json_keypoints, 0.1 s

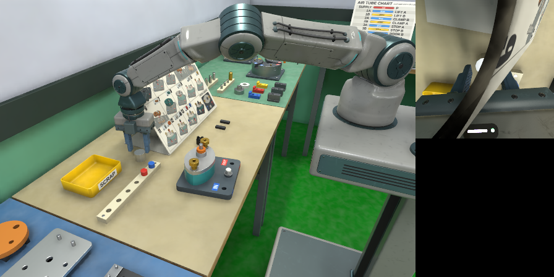R 691 221 45, 0 0 -100, -97 -25 0, 47. Base. Camera 177 831 550, 34 -78 -52, -92 -40 0
{"arm": {"points": [690.8, 221.2, 165.5, 723.6, 229.6, 45.6, 659.0, 212.7, 45.3]}, "base": [0.0, 0.0, 0.000]}

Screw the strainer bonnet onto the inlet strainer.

{"arm": {"points": [690.9, 221.4, 146.3, 723.1, 232.0, 26.4, 659.7, 210.6, 26.1]}}
